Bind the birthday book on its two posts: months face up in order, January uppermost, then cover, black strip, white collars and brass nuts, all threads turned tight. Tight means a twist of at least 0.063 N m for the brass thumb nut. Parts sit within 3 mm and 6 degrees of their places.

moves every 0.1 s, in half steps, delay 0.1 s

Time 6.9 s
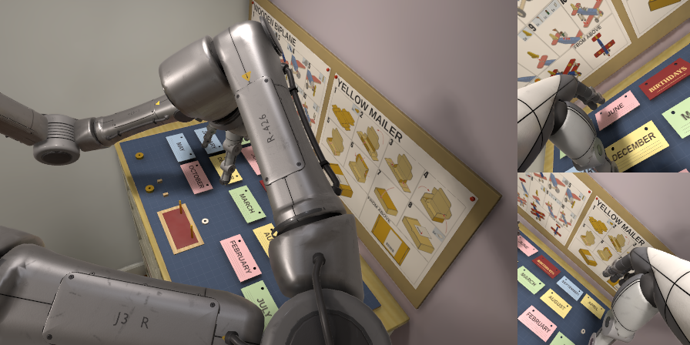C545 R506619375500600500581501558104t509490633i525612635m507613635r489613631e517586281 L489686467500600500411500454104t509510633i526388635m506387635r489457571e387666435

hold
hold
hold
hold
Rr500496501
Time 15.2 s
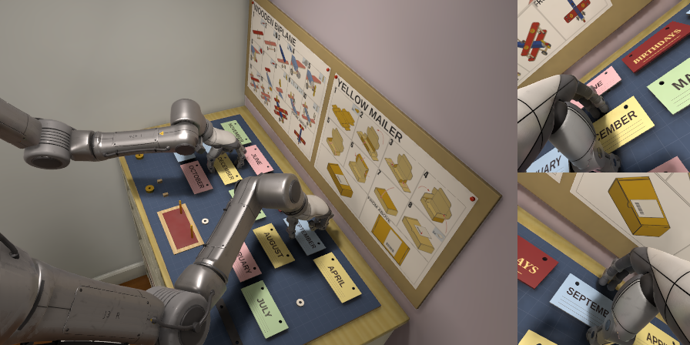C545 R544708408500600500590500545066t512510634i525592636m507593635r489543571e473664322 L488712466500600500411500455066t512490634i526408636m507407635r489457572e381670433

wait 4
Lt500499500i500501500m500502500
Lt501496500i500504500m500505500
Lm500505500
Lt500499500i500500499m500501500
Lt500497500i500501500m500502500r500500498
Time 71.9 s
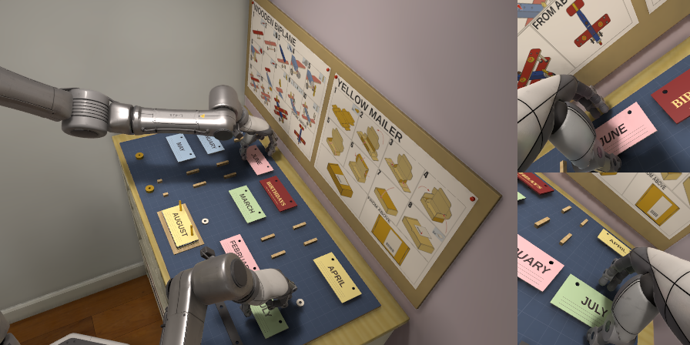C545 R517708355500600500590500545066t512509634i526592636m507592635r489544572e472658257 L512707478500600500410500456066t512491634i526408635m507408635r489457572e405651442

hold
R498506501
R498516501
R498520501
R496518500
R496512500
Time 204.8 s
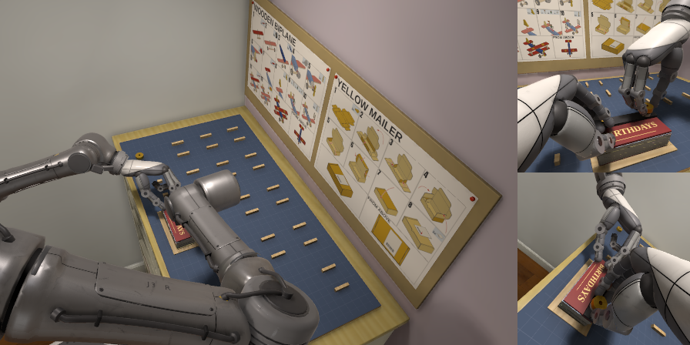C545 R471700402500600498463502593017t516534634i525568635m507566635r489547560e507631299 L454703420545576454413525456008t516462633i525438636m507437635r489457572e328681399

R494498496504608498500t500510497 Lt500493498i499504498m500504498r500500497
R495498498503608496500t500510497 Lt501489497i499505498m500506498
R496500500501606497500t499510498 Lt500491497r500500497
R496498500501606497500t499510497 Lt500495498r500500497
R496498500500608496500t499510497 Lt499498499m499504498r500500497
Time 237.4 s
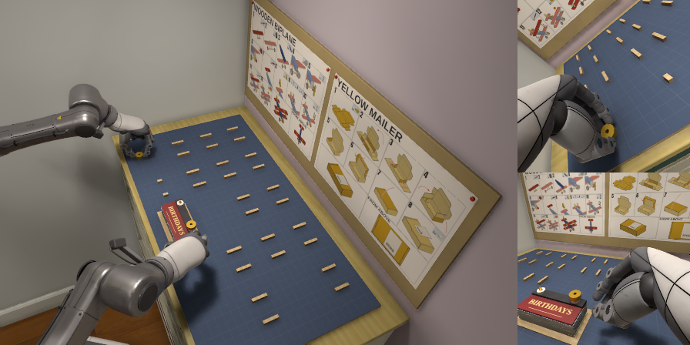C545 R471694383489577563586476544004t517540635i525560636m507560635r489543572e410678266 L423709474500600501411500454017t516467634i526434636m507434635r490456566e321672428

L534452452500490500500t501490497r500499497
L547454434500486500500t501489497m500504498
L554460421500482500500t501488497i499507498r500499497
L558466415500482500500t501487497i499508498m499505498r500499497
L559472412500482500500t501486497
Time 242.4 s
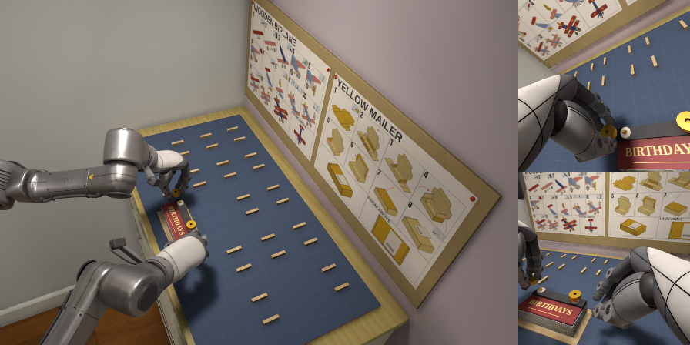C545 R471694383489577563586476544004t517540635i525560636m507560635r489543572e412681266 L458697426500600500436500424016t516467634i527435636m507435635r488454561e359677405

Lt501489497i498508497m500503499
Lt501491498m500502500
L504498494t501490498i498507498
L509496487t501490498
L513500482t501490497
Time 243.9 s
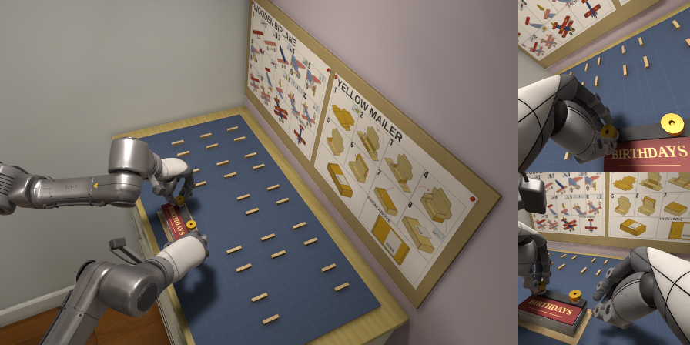C545 R471694383489577563586476544004t517540635i525560636m507560635r489543572e412681266 L461700422500600500433500426016t516468634i526435636m507435635r488454561e361678403

R490500516e509502509 L501502497500586500500t501486496i498509496m500503498
R481504534e512502519 L499500498500604500500t501486496i498508497
R476508546e512504528 L499500498497604499500t501486497
R477514547500502500500e513504529 L499500498497606499500t501486497i499508498
R479518542e514502524 L499500498497606499500t501486496
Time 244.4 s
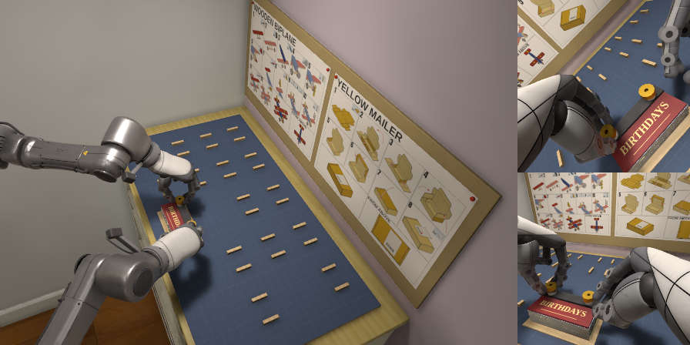C545 R466696392490577563587476544004t517540635i525560636m507560635r489543572e414682271 L461700422500600501400500500016t516468634i525436635m507435634r488454561e350660433

R485520528e513502513 L499500498498606501500t501486496
R492520511e513502504 L501498497498604501500t501486496e553390596
R498518501e515502495 L499498498498604501500t501486496
R501516497e517502494 L499498498497606499500t501486496e585434544
R500516496e517502494 L501498497498606501500t501486496
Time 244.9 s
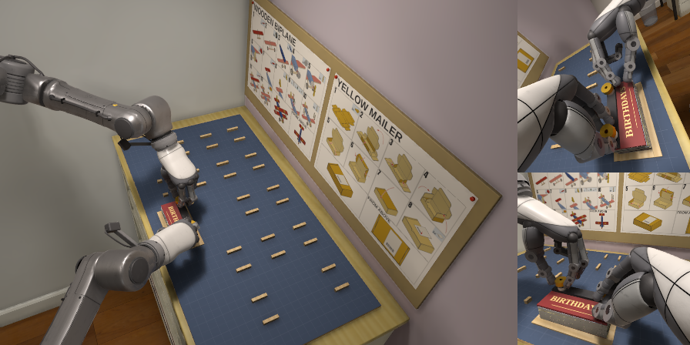C545 R464702396490577563587476543004t517540635i525560636m507560635r489543572e418682272 L461700422500600501442499582016t516467634i526435636m507434635r488454561e364635455

R499512498e517502494 L500498496498606501500t501487497i498509497
R499508498e520502495 L500498496499606503500t501487497
R499510498e520502495 L500500496499606503500t501487496
Re513502498 L500500496499606503500t501486496
Rm500501501 L501498497501606502500t501486496
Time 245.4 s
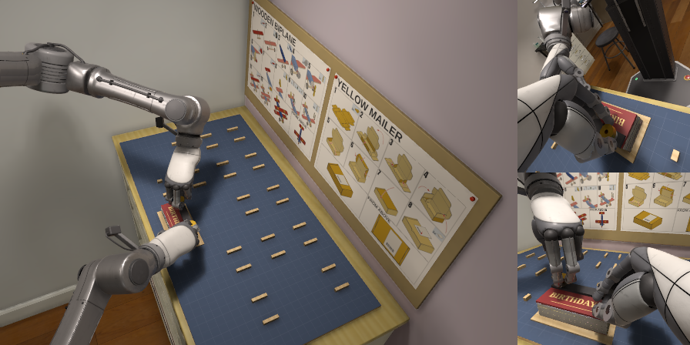C545 R464703396490576564587475543003t517541634i525560636m507560635r489543572e422683270 L461700422501600500543499590016t516468634i526436635m507435634r488454561e390629454

Rt500499500 L498498496501606502500t501486496
L500498496501606502500t501486496e584474476
L500498496501606502500t501486496e586448484
L500498496503606501500t501486496e581430488
L498498496503606501500t501486496m500502500e572436486
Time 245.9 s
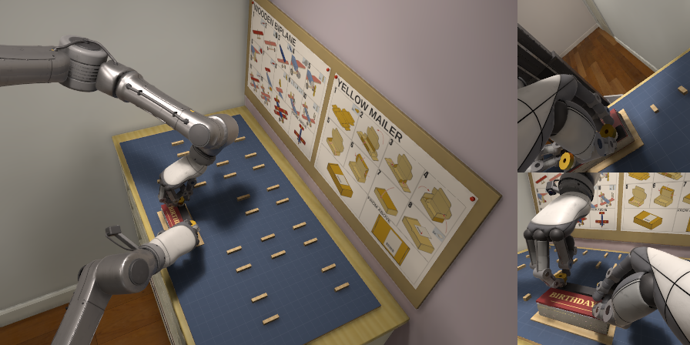C545 R464703397490576564587475543003t517541634i525560636m507560635r489543572e422683270 L461700422501600500599499517016t516468634i526435636m507435635r488454561e411618450

L499498498501606502500t501486496e560440486
L499498498501606502500t501486496e547448487
Rm499502501 L498498496501598502500t501486496m500503499e541446488
Rt500498500 L498500496501562502500t500486497
L498500496501524502500t500487497e512480496
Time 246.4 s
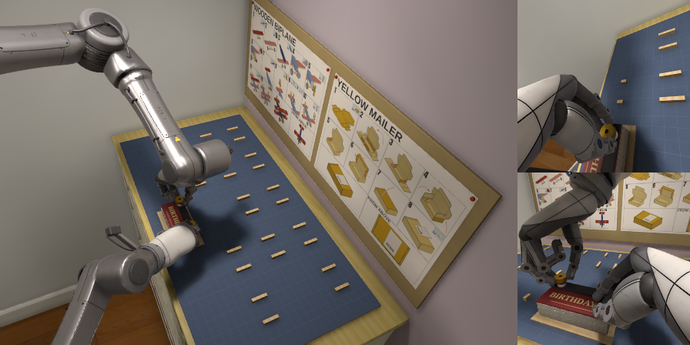C545 R464703397490576564587475543004t517541634i525560636m507561635r489543572e422683270 L461700422500600500584500445016t516467634i526435636m507435635r488454561e421605448

Rm500501502 Lt500487496
Lt500486496
Rt500499501m500502502 Lt500486496
Lt500491498i499506498m500502499
Lt500498500i500501500m500501500
Rm500502502 L499500498500496500500t500501500i500499500m500499500
L499500498500490500500
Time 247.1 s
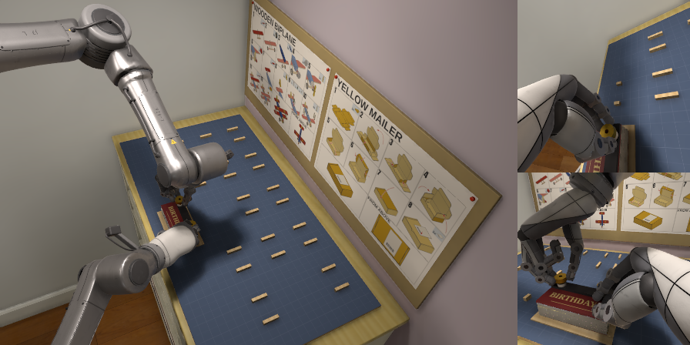C545 R464703396490576564587475543004t517541634i525560636m507561635r489543572e422683270 L461700422500600500583500445018t515468635i526434636m507434635r488454561e422604448

Rm500502502 L499500498500472500500t500501500i500499500m500499500
L499498498500436500500m500499500
L500498500500404500500t499503500i499496500m500496500
L498500501500392500500t499505499i499491499m500493500r500501504
Rt500498501 L499498503500390500500i500492499r501502507e463510521
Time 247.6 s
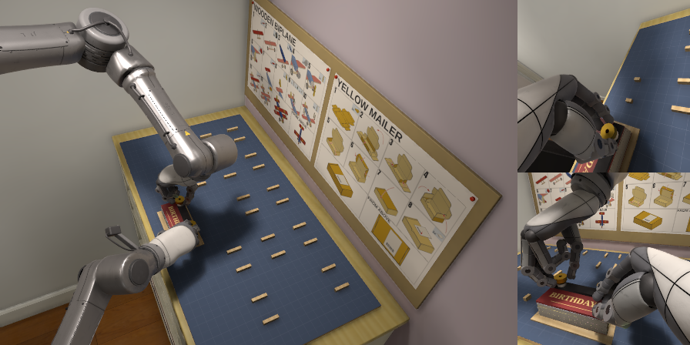C545 R464703396490576564587475543004t517541634i525560636m507560635r489543572e422683270 L461700422500600501600500495024t515471635i526431636m507431635r488454561e418608449

Rt500498500 L498498501499388498500t500502500i500496500r501503507
Rm500503502 L498498501499388498500t500499500r500501506e441506534
L498500501497388499500t500499500i500501500
L498498501497388499500r500500502e417500540
L498498501499388498500r500500501
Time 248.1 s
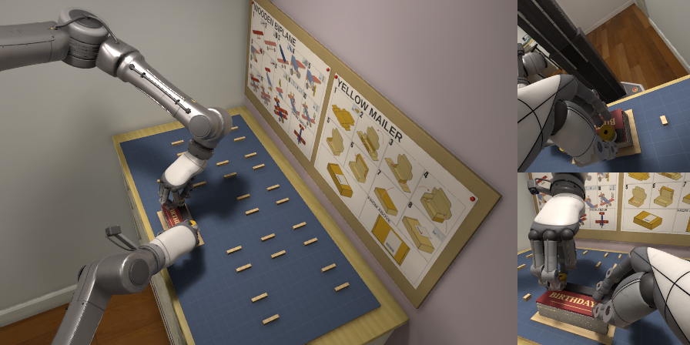C545 R464703396490576564587475543004t517540634i525560636m507560635r489543572e422683270 L461700422500600501556500583031t515473634i525425635m507426635r489456570e402609458

L498498501499388498500e406492536
L498498501499388498500r500500501
L498498501499392498500e411478527
Rm499503502 L497500499500402496500
L498500496500414496500e429500511
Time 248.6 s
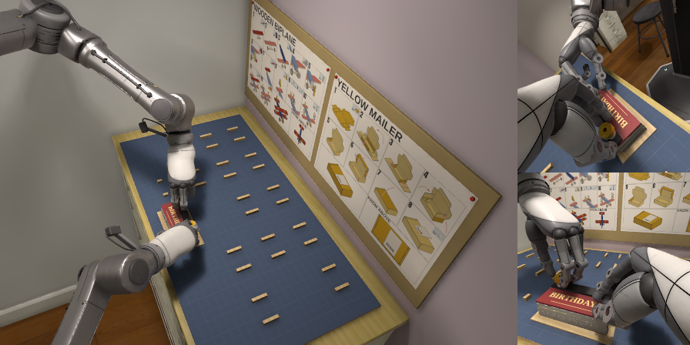C545 R464703396490576564587475543004t517540634i525560636m507561635r489543572e422683270 L460700423498600501459498591031t515473634i526426635m507426635r489457571e380605465

Rt500499501 L498498492498418496500e411556496
R501510497m500503502 L498498492498418496500e394602477
L496498493501414497500e399622459
L500498496503404496500
L502498495503394496500
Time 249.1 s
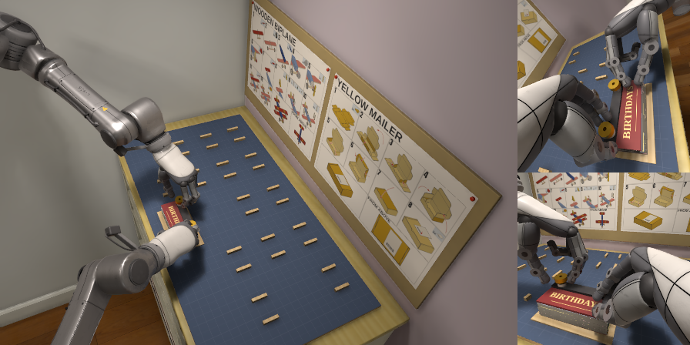C545 R464703396490576564587475543004t517540635i525560636m507561636r489543572e422683270 L460700422498600500407498537031t515473634i526426635m507426635r489457571e357628458

L501498497503388496500
L502498499503386496500
L502498499504386498500
L501498497504388500500e554604394
L502498495504388500500
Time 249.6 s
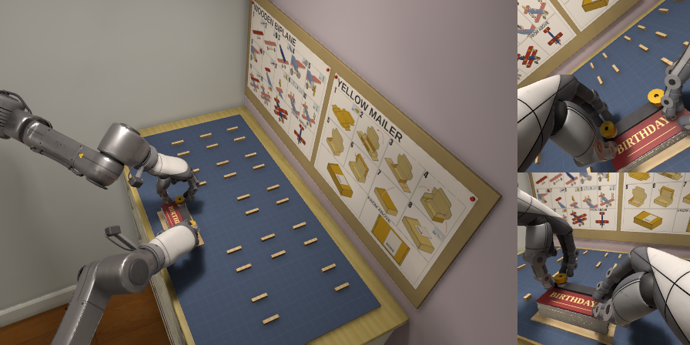C545 R464703396490576564587475543004t517541635i525560636m507561636r489543572e422683270 L460700422500600498420499440031t515473634i526426635m507426635r489457571e357661432

Rm500502501 L502496495504392500500e586572394
Rt500498500 L500496496504428503500
L500496496
hold
L499498498503500501500
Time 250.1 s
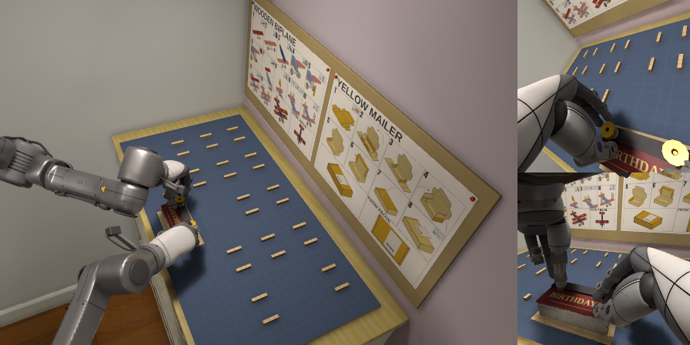C545 R464703396490576564587475543004t517540634i525560636m507561635r489543572e422683270 L460700422500600500470500405031t515473634i526426635m507426635r489457571e369671418

hold
Lt500499500i500501500m500501500
Lt501496500i500504500m500505500
L502498499500502500500i500504500
Rm500501502 L502498499500504500500t501496500i500505500m500505500
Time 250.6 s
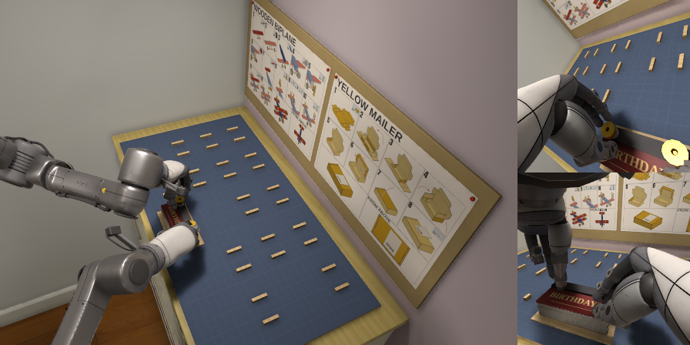C545 R464703396490576564587475543004t517540634i525560636m507561635r489543572e422683270 L460700422500600500470500405026t515471634i526428635m507429635r489457571e370671418

L502498499500506500500t500497500i500505500m500504500
L501498497500514500500t500497500
L501498497500526500500t500501500i500501500m500501500
L499500498500556500500t500497499i499502499m500503499r500500499e455466558
L499500498499588498500t500492498i499505499m500505498r500500497
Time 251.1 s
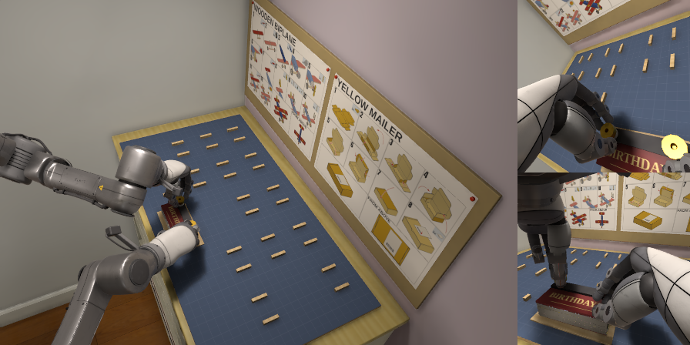C545 R464703396490576564587475543004t517540634i525560636m507561636r489543572e422683270 L461700422499600501448500414019t516468634i526432635m507432636r489457571e365667424

L497498499499604498500t501489497i499506498m500506497
L497498499499608498500t500490497r500500497e442402603
Rm500501501 L499498498497610499500t500490497i499507498m500507498r500500497
L499498498498610501500t500490497r500500497
L499498498498610501500t500490498r500500497
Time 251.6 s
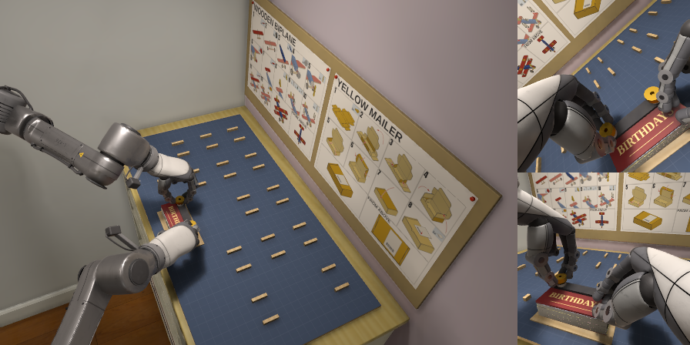C545 R464703396490576564587475543004t517540634i525560636m507561635r489543572e422683270 L461700422499600502400500495016t516466633i525433635m507433635r489456566e353642450

L499498498496608500500t500490497i499506498r500499497
L499498498496598500500t500489497r500499497
L498498501496588502500t500489497i499505499r500499497
Rm500502501 L499498503498582501500t500488497
Rt500499501 L499498503499582503500t500489497r500499498
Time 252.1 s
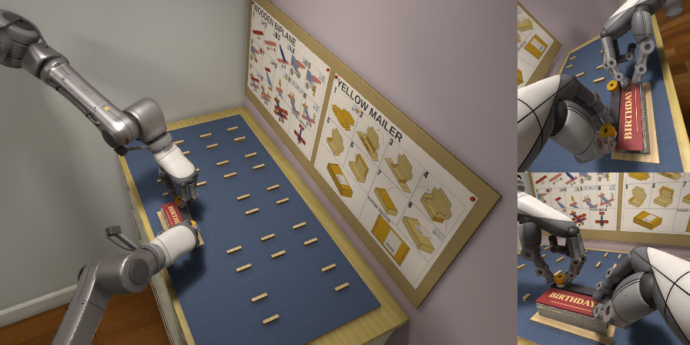C545 R464703396490576564587475543004t517540634i525560636m507561635r489543572e422683270 L461700422500600501427500569016t516466634i525433635m507434635r489455562e372608465

L500498500499582503500t500490497
L499498498499590503500t500492498m499506497r500498499
L499498498499602503500t500493498i499506498
Rm499500500 L499498498501608502500t500493498
L501498497501608502500t500492498e597512465
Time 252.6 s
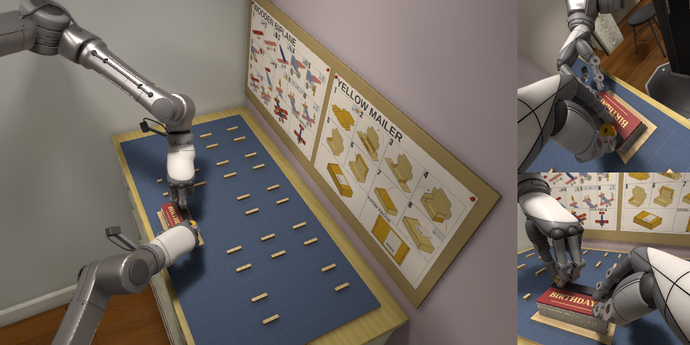C545 R464703396490576564587475543004t517541635i525560636m507561636r489543572e422683270 L461700422501600500502500600016t516466634i525433635m506433635r489453560e392609462

L501498497502610504500t500490497m500506498
Rt500497500 L501498497504608503500t500489497
L501498497503608501500t500489497e579498460
Rm500500501 L499498498503608501500t500489497
L499498498503608501500t500489497e563488466
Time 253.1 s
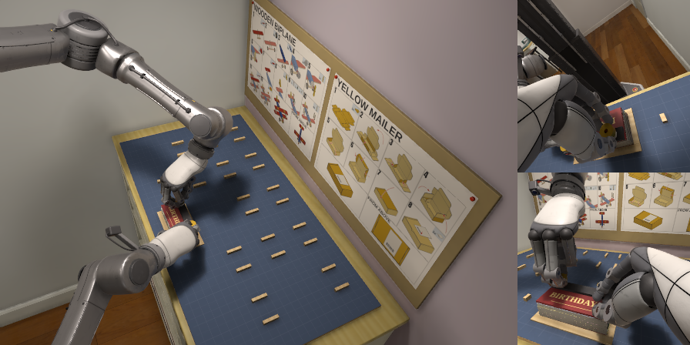C545 R464703397490576564587475543004t517541634i525560636m507561635r489543572e422683270 L461700422501600499585500552016t516466634i525434635m506434635r489453560e413610452

L501498497503608501500t500489497
L500498496503608501500t500489497
L498498496503606501500t499489497
L499498498502576499500t499489497
L498498496500534500500t499489497
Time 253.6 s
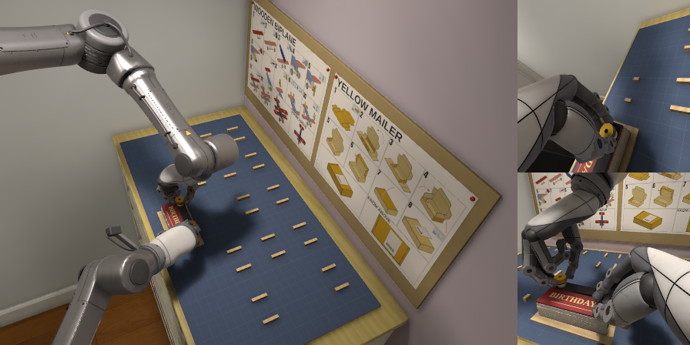C545 R464703396490576564587475543004t517540634i525560636m507561635r489543572e422683270 L461700422500600500591500460016t516467634i525434635m506434635r489453560e421607448

Lt499490497
Lt499490497
Lt499491498i500504499m500504499
Lt500496499i500502499m500502499
L499498498502498499500t500501500i499500500m500500499
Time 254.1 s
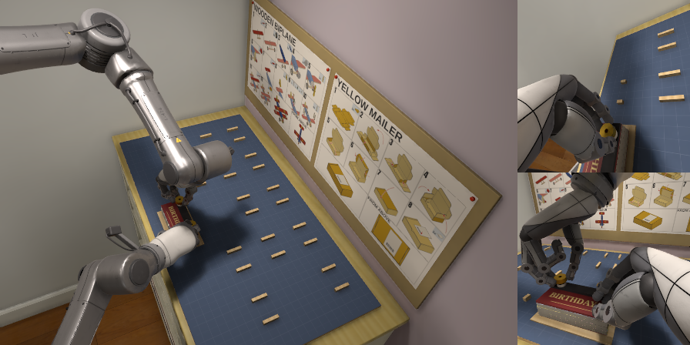C545 R464703396490576564587475543004t517540634i525560636m507561635r489543572e422683270 L461700422500600500588500453017t516467634i526433635m506434635r489453560e421606448

L499498498502492499500i499499500m500499500
L499498498500484500500
L500498500500456500500t500501500i500499500m500499500
L500500500500420500500t500502500i500498500m500498500e489506505
L500500500499400498500t499505500i500494500m500494500r500501502
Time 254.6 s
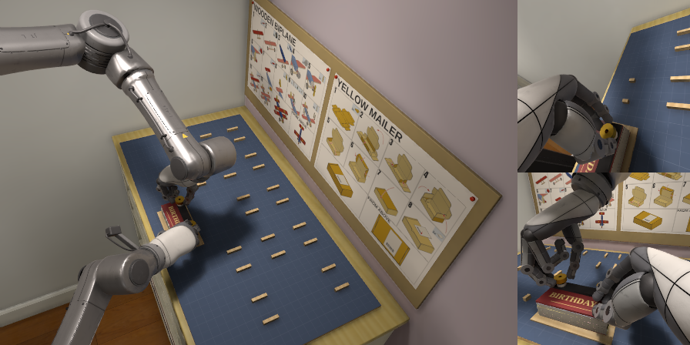C545 R464703396490576564587475543004t517540634i525560636m507561635r489543572e422683270 L461700422500600501599500484022t515469634i525431635m506432635r489453560e420608448

L500498500499394498500t499505500m500494500r500502505
L498498501498392501500t500502500r500501506
L498500501498392501500r500501506e446508530
L498500501499392498500r500501505
Rt500498501 L498498501499394498500m501500500r500502504
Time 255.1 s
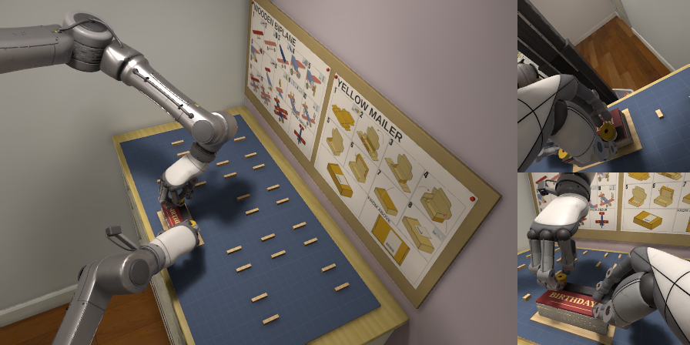C545 R464703396490576564587475543004t517540634i525560636m507561635r489543572e422683270 L461700422500600501568499573031t515473634i525426635m506426635r489455568e407610455

L497498499499392498500r500501503e418500537
L497498499499392498500
L497498499499392498500
L497500499498394496500e409484528
L497500499498400496500
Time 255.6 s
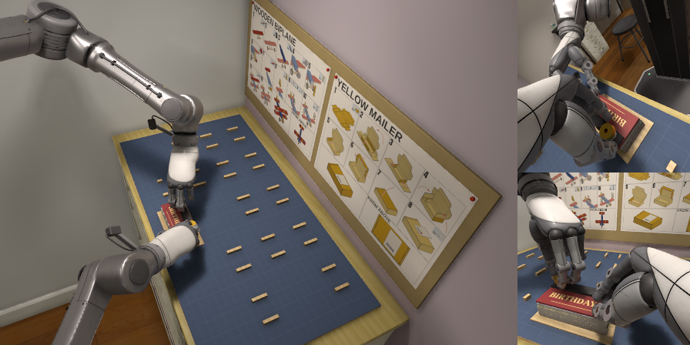C545 R464703396490576564587475543004t517541634i525560636m507561635r489543572e422683270 L461700422499600501477499597031t515473634i525426635m507426635r489456571e385608464

L497498499501408497500
L498498496499416498500e422520506
Rt499497501 L500498491498418496500e401582485
Rm499500502 L498500492500416496500e391620465
L497498495502408495500e403632446
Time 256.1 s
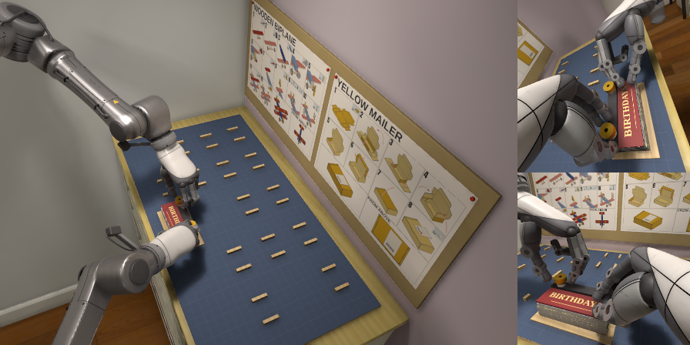C545 R464703396490576564587475543004t517541635i525560636m507561636r489543572e422683270 L461700422498600500415499552031t515473634i525426635m507426635r489456571e363620462

Rm499500501 L498498496503400496500
L501498497503394496500
Rt500498500 L501500497503392496500
L501500497503390496500
L501498497504390498500e537610396
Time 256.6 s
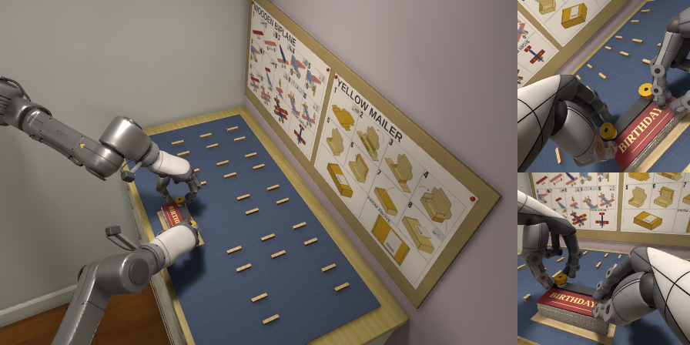C545 R464703396490576564586475543005t517540635i525560636m506561636r489543572e422683270 L461700422500600499408500461031t515473634i525426635m507426635r489456571e353653440

L503498496503392501500
L503498496503394501500
Rt500499500m501500500 L499498494503420501500
L499498494505460502500
hold
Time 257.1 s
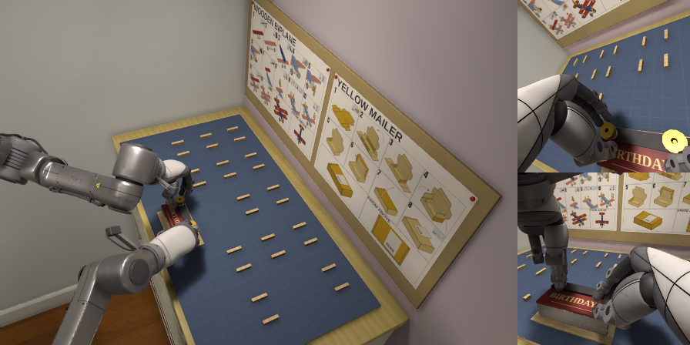C545 R464703396490576564587475543004t517540634i525560636m507561635r489543572e422683270 L461700422500600500461500408031t515473634i525426635m507426635r489456571e367671418

hold
hold
Rm499500500 L501498497500502500500i500501500m500501500
Lt501496500i500505500m500505500
L500498500500504500500e496494511
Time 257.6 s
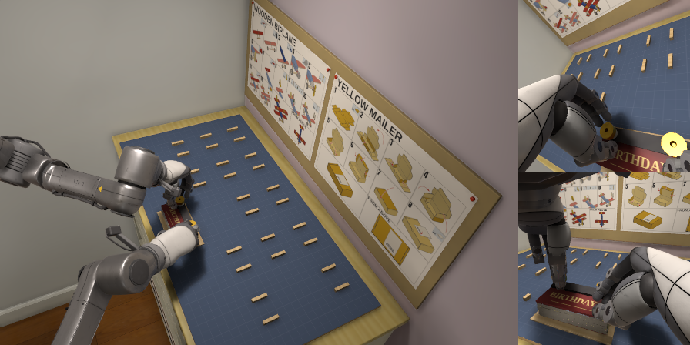C545 R464703396490576564587475543004t517540634i525560636m507561635r489543572e422683270 L461700422500600500460500408026t515471634i525429636m507429635r489456571e367671418

L500498500500506500500t501496500i500505500m500505500e494492514
L499498498500514500500t500497500i500504500m500504500
Rm500499501 L499498498500528500500t500497501
L497500499500562500500t499500500i500501499m500501499
L499500498500592500500t500495499i500503499m499503499r500500499e437432592
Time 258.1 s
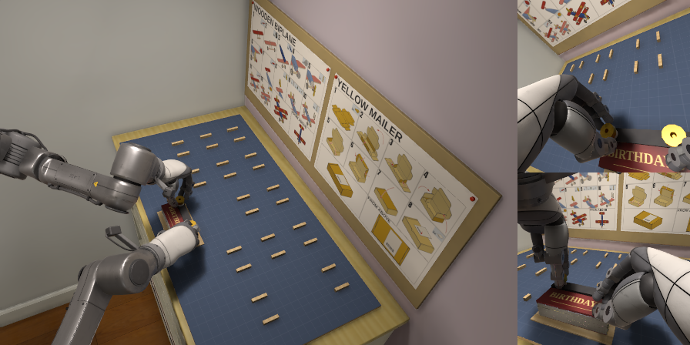C545 R464703396490576564587475543004t517540634i525560636m507561635r489543572e422683270 L461700422500600501432500427019t515468634i525432635m507432635r489456571e362666426

L497500499500608500500t501491497i500505499m499505498r500500497
L497498499497612499500t501490497i499506499m500506498
L499498498497612499500t500490497i499506498r500500497
Rm499499501 L499498498497612499500t501489497i499508498m500507498r500500497
L499498498496608502500t500489497i499507498r500500497
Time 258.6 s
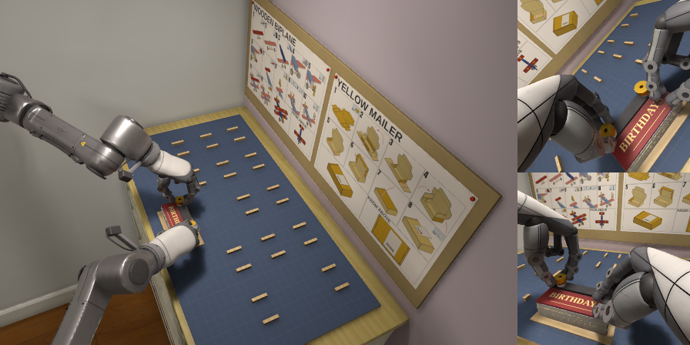C545 R464703396490576564587475543004t517540634i525560636m507561635r489543572e422683270 L461701422500600502400500510016t516466634i526434635m507433635r489456567e354638452

Rt500499501 L499498498496606502500t500489497r500500497
L498498501496598500500t500489497r500499497
Rm500500501 L499498503498588501500t500490498i499505499r500499497
L499498503499586503500t500491498m500505498r500499497
L498498501499596503500t500493498r500499498
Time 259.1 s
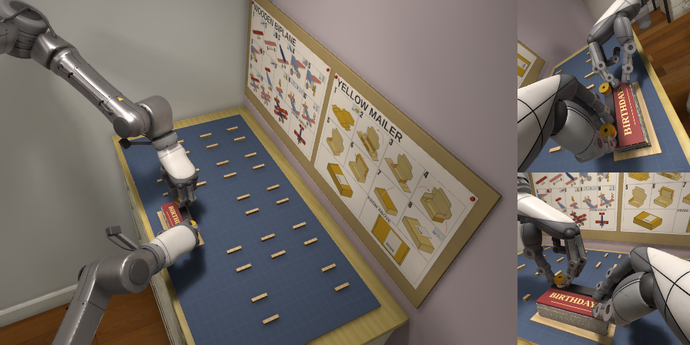C545 R464703396490576564587475543004t517540635i525560636m507560636r489543572e422683270 L461701422500600501443499582016t516466634i526433636m507433635r489455562e375608465

L499498498498604501500t500496499i499505499m500504499
Rm499500500 L501498497499610503500t499497499r500499500
Rt500499500 L501498497500612504500t499497499i499504499m500504499r500500501
L501498497502612504500t499497500i499503499m500503499r500500502e605506463
L502498499501612502500t500497499i500502499r500501503
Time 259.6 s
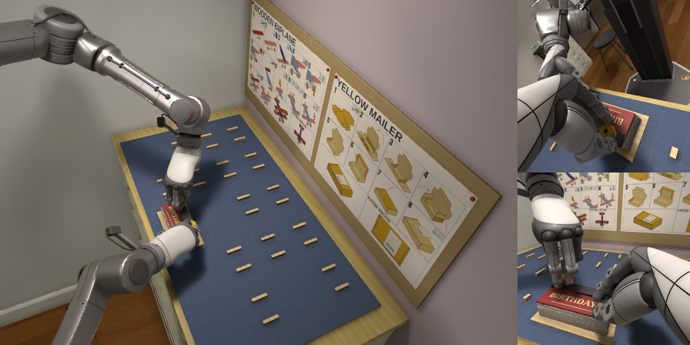C545 R464703397490576564587475543004t517540635i525560636m506561635r489543572e422683270 L461700422501600500537500593018t516468634i525434636m507433636r489454562e398611459

L502498499501612502500t500497499
L501498497504612503500t500498499m500502499r500501502e582494459
Rm500501500 L501498497504612503500t500496499m500503499r500500502
L501498497504612503500t500492498i499504499m500504498r500500501
L501498497503612501500t500490497i499505498m500505498r500499498e545488473
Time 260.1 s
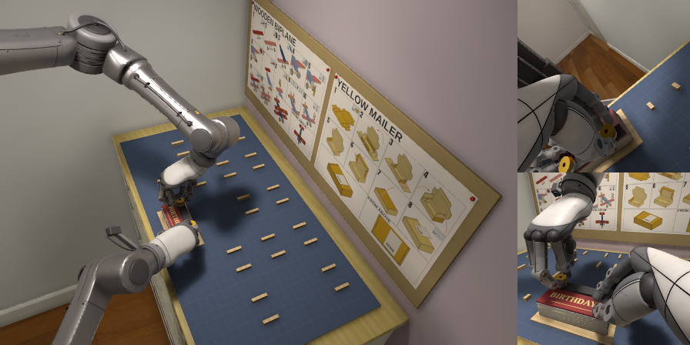C545 R464703397490576564587475543004t517541634i525560636m507561635r489543572e422683270 L461701422501600499599500517017t516468634i526434635m507434635r489455566e416610450

Rt500498500m500500501 L501498497503598501500t500490497
L501496497503558501500t500490497i499505498r500499497
Rm500499501 Lt500488497i499506498m500506498r500499497
Lt500488497
Lt500488497
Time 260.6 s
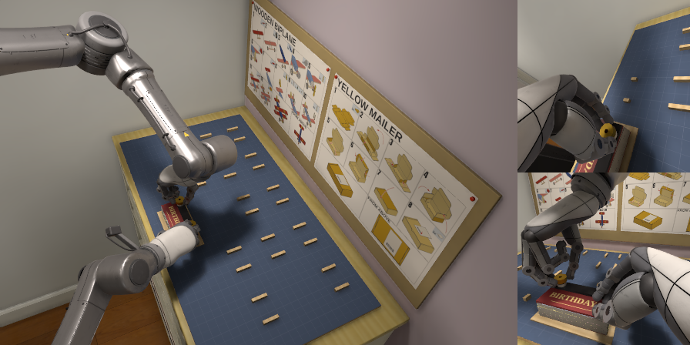C545 R464703397490576564587475543004t517540634i525560636m507561635r489543572e422683270 L461700422500600500596500472016t516467634i526434635m507434635r489454561e420608448

Rm500500501 Lt500489497
Lt500490497
Lt500490498
Lt500490498
Lt500491498i499506499m500506498
L501496497t500492498i499505499m500505498
Lt500494498i499504499m500504498
Lt500495499
Lt500498499i500502499m500502499
Rt500498501 Lt500500501i500501500m500501500
L499496498500494500500t500501500i500499500m500499500
L500496500500484500500
L500498500500456500500t500501500i500499500m500499500
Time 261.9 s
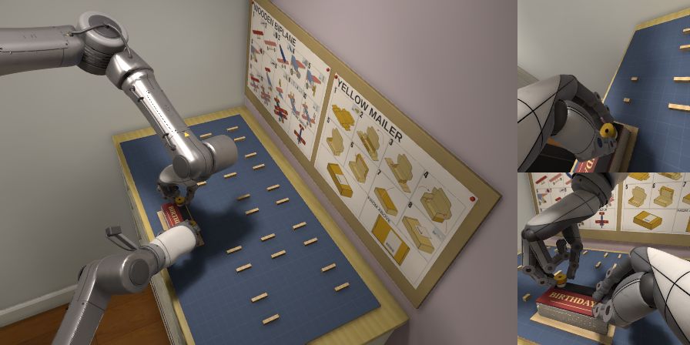C545 R464703396490576564587475543004t517541634i525560636m507561635r489543572e422683270 L461700422500600500597500477020t515468634i526432636m507432636r489454561e420608448

L500500500500424500500t500502500i500498500m500498500
L500500500500404500500t499505500i500494500m500494500r500501502e472510516
L498500501500398500500i499493499m500493499r500502505
L498498501499398498500i499496500m500496500r500501506
L497500499499398498500m500499500r500501506e440504532
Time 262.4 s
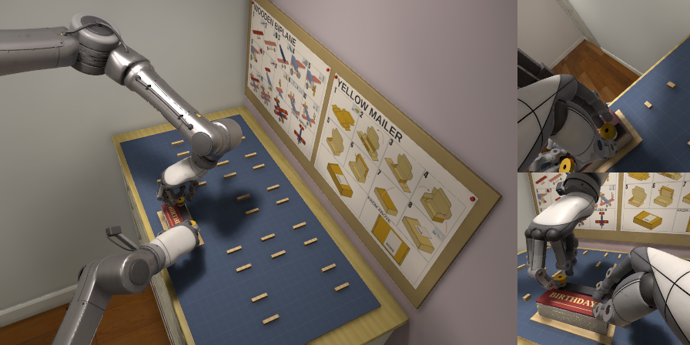C545 R464703396490576564587475543004t517541634i525560636m507561635r489543572e422683270 L461700422500600501588500548031t515473634i526426635m507425635r489455564e411611453

Rm499500501 L497500499497398499500r500501505
L497498499497398499500r500501504
L498498501499398498500e412498535
L497498499499396498500
L497500499499396498500
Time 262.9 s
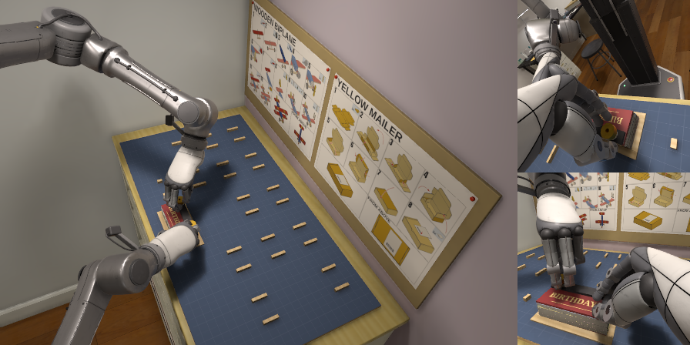C545 R464703397490576564587475543004t517540635i525560636m506561635r489543572e422683270 L461700423500600501513499599032t515473634i525425636m507425636r489456571e390610462

L497500499499398498500e413484523
L497500499501402497500
L497500495498408496500e416516506
Rm500500501 L497498490498410496500e394580486
L496498491500408496500e390618464
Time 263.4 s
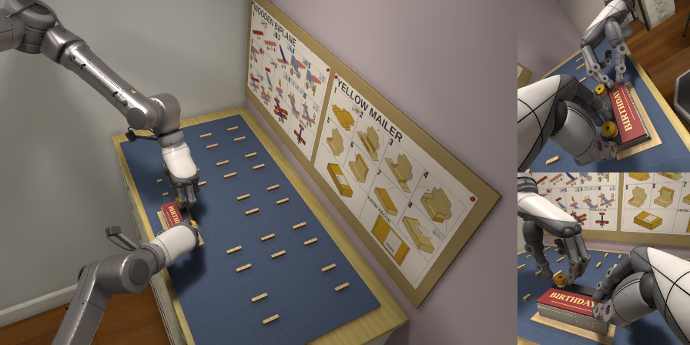C545 R464703397490576564586475543004t517540635i525560636m506561635r489543572e422683270 L461700423498600500431499572032t515473634i525425636m507425636r489456571e368615464

L496500493501402497500e404632443
L500498496503400496500
L501500497503398496500
L501500497503396496500
L500500496504396498500
